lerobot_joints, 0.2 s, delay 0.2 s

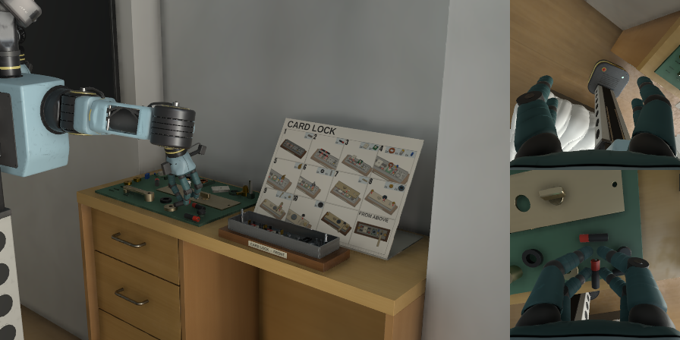R joints 80 94 -94 141 -114 75 -22, 355 -326 55, 23 -7 -97, -31 -95 0, 4, tips 19 -10 131, 19 10 131, -19 13 132, -19 -12 132. L joints 126 86 -92 134 -64 112 -14, 299 301 257, 0 0 -100, 39 -92 0, 112, tips 19 66 131, 19 -66 131, -19 -66 131, -19 66 131. Torso joints 651. Base. Camera -967 -1399 613, 81 52 -27, 54 -84 0
{"right_j1.pos": 79.8, "right_j2.pos": 93.9, "right_j3.pos": -93.7, "right_j4.pos": 140.6, "right_j5.pos": -113.6, "right_j6.pos": 75.1, "right_j7.pos": -21.8, "right_grip.pos": 4, "right_thumb_x.pos": 18.6, "right_thumb_y.pos": -10.1, "right_thumb_z.pos": 131.3, "right_index_x.pos": 18.6, "right_index_y.pos": 10.4, "right_index_z.pos": 130.9, "right_middle_x.pos": -18.6, "right_middle_y.pos": 13.1, "right_middle_z.pos": 132.4, "right_ring_x.pos": -18.6, "right_ring_y.pos": -12.0, "right_ring_z.pos": 132.0, "left_j1.pos": 125.9, "left_j2.pos": 86.1, "left_j3.pos": -92.4, "left_j4.pos": 134.0, "left_j5.pos": -63.9, "left_j6.pos": 111.5, "left_j7.pos": -14.3, "left_grip.pos": 100, "left_thumb_x.pos": 18.6, "left_thumb_y.pos": 66.1, "left_thumb_z.pos": 131.0, "left_index_x.pos": 18.6, "left_index_y.pos": -66.1, "left_index_z.pos": 131.0, "left_middle_x.pos": -18.6, "left_middle_y.pos": -66.1, "left_middle_z.pos": 131.0, "left_ring_x.pos": -18.6, "left_ring_y.pos": 66.1, "left_ring_z.pos": 131.0, "t1.pos": 650.8, "forward.pos": 0.0, "left.pos": 0.0, "turn_left.pos": 0.0}

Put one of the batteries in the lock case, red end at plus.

{"right_j1.pos": 80.6, "right_j2.pos": 94.3, "right_j3.pos": -92.6, "right_j4.pos": 140.5, "right_j5.pos": -112.0, "right_j6.pos": 76.2, "right_j7.pos": -22.3, "right_grip.pos": 4, "right_thumb_x.pos": 18.6, "right_thumb_y.pos": -10.1, "right_thumb_z.pos": 131.2, "right_index_x.pos": 18.6, "right_index_y.pos": 10.3, "right_index_z.pos": 130.9, "right_middle_x.pos": -18.6, "right_middle_y.pos": 3.9, "right_middle_z.pos": 129.0, "right_ring_x.pos": -18.6, "right_ring_y.pos": -4.0, "right_ring_z.pos": 128.8, "left_j1.pos": 125.9, "left_j2.pos": 86.1, "left_j3.pos": -92.4, "left_j4.pos": 134.0, "left_j5.pos": -63.9, "left_j6.pos": 111.5, "left_j7.pos": -14.3, "left_grip.pos": 100, "left_thumb_x.pos": 18.6, "left_thumb_y.pos": 66.1, "left_thumb_z.pos": 131.0, "left_index_x.pos": 18.6, "left_index_y.pos": -66.1, "left_index_z.pos": 131.0, "left_middle_x.pos": -18.6, "left_middle_y.pos": -66.1, "left_middle_z.pos": 131.0, "left_ring_x.pos": -18.6, "left_ring_y.pos": 66.1, "left_ring_z.pos": 131.0, "t1.pos": 650.8, "forward.pos": 0.0, "left.pos": 0.1, "turn_left.pos": 0.0}
